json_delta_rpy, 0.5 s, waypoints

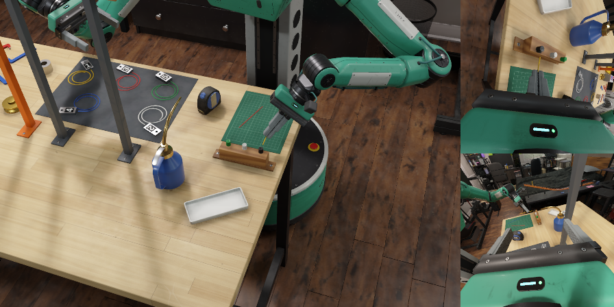R 570 -170 285, 5 96 -27, 100 -4 5, 110. L 498 276 58, 54 -42 -73, 13 -82 56, 1. Camera 1430 714 1096, -58 -35 -74, -47 88 -5

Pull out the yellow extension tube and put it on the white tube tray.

{"right": {"position": {"x": 0.3, "y": -0.3, "z": -0.4}}, "left": {"position": {"x": -4.1, "y": -1.2, "z": 37.9}, "rotation": {"roll": 0.0, "pitch": 0.1, "yaw": -0.1}, "grip": 0.00}}
